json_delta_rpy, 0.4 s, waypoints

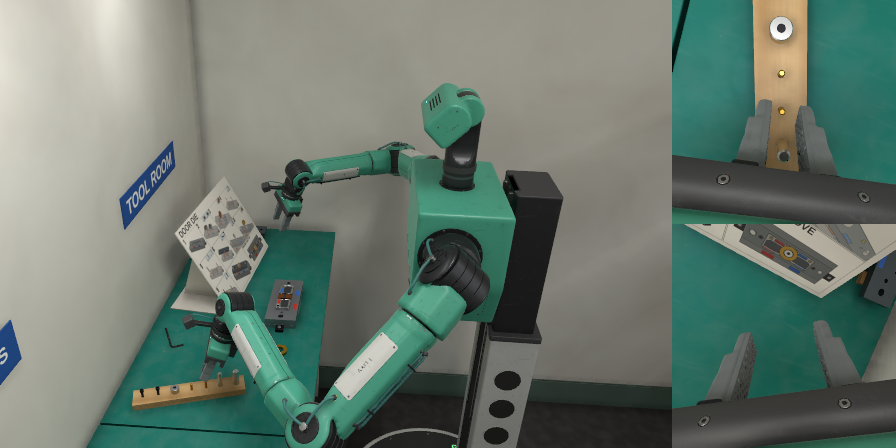R 549 -485 154, 33 -16 -93, 50 -80 32, 48. L 627 164 67, 39 6 -92, 14 -99 0, 21. Base. Camera 247 1253 1071, 6 -88 -46, -100 -8 3

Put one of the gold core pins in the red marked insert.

{"right": {"position": {"x": 0.2, "y": -0.2, "z": -0.1}, "rotation": {"roll": 0.0, "pitch": 0.1, "yaw": 0.0}}, "left": {"position": {"x": 0.6, "y": -0.3, "z": -33.2}, "rotation": {"roll": -0.4, "pitch": 0.1, "yaw": 0.0}}}
